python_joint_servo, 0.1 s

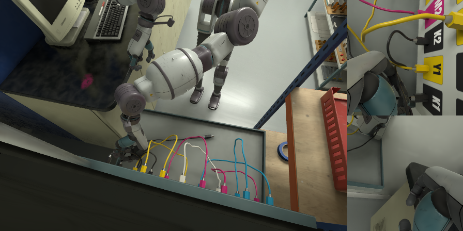R joints 86 55 -101 128 33 -86 101, 556 -199 959, -1 -3 -100, 94 -34 0, 17, tips 24 32 133, 25 85 135, 8 54 93. L joints 68 -5 -49 41 19 -66 171, 967 -88 902, 76 -42 -50, 19 -59 78, 0, tips 26 -48 133, 28 -65 136, 9 -56 80. Torso joints 554. Base. Camera 1010 198 1539, -40 -25 -88, -40 91 -7
right.servo_j([1.500, 0.953, -1.758, 2.238, 0.569, -1.501, 1.771])
right.gripper.move(0.017)
right.move_thumb(0.024, 0.032, 0.133)
right.move_index(0.025, 0.085, 0.135)
right.move_middle(0.008, 0.054, 0.093)
left.servo_j([1.180, -0.079, -0.848, 0.719, 0.329, -1.150, 2.992])
left.gripper.move(0.000)
left.move_thumb(0.026, -0.048, 0.133)
left.move_index(0.028, -0.065, 0.136)
left.move_middle(0.009, -0.056, 0.080)
torso.move(0.554)
base.move(0.000, 0.000, 0.000)

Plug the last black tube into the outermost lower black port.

right.servo_j([1.504, 0.955, -1.756, 2.241, 0.570, -1.503, 1.770])
right.move_middle(0.009, 0.055, 0.093)
left.servo_j([1.193, -0.073, -0.881, 0.713, 0.360, -1.144, 3.001])
left.gripper.move(0.014)
left.move_thumb(0.024, -0.032, 0.135)
left.move_index(0.025, -0.084, 0.135)
left.move_middle(0.009, -0.055, 0.091)
